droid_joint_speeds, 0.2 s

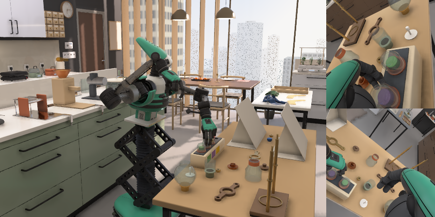R joints 135 96 -81 123 -85 98 -152, 362 -376 1177, -1 0 -100, 100 -1 -1, 64, tips 15 7 124, 24 86 126, 7 86 125, -10 41 66, -22 39 59. L joints 85 -6 -85 67 62 -56 23, 503 -235 889, 1 0 -100, -59 81 0, 40, tips 15 -18 124, 23 -72 125, 6 -73 125, -10 -43 56, -22 -41 51. Torso joints 235. Base. Camera 1040 -1907 1470, -43 88 -21, 90 44 0

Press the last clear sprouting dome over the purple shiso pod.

[0.00, -0.01, 0.00, -0.01, 0.00, 0.00, 0.00, 0.34, 0.000, 0.000, 0.000, 0.000, 0.000, 0.000, 0.000, 0.000, 0.000, 0.000, 0.000, 0.000, 0.000, 0.000, 0.000, -0.02, 0.01, -0.01, -0.01, -0.01, 0.02, -0.01, 0.74, 0.000, 0.000, 0.000, 0.000, 0.000, 0.000, 0.000, 0.000, 0.000, 0.000, 0.000, 0.000, 0.000, 0.000, 0.000, -0.001, 0.000, 0.000, 0.00]
